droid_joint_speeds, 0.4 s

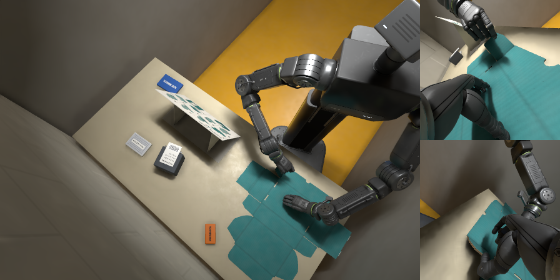R joints -14 45 -27 119 55 -49 -42, 293 -145 60, 3 5 -100, 34 94 6, 27, tips 13 12 90, 13 68 92, 5 37 63, -8 34 56, -18 33 50. L joints 37 10 -63 60 78 -60 -77, 434 -41 13, 0 -4 -100, 26 96 -4, 81, tips 12 11 103, 18 -89 104, 3 -88 106, -11 -90 102, -24 -88 86. Torso joints 838. Base. Camera 666 -329 1264, -31 -16 -94, -32 94 -6

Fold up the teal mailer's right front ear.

[0.23, -0.37, -0.15, -0.04, -0.33, -0.27, 0.21, 0.71, -0.001, -0.005, 0.001, 0.000, 0.000, 0.000, 0.000, 0.000, 0.000, 0.000, 0.000, 0.000, 0.000, 0.000, 0.000, 0.00, 0.00, 0.00, 0.02, -0.01, 0.00, 0.02, 0.00, 0.000, 0.000, 0.000, 0.000, 0.000, 0.000, 0.001, -0.002, -0.003, 0.000, 0.000, 0.000, 0.000, 0.000, 0.000, -0.001, 0.000, 0.001, 0.002]
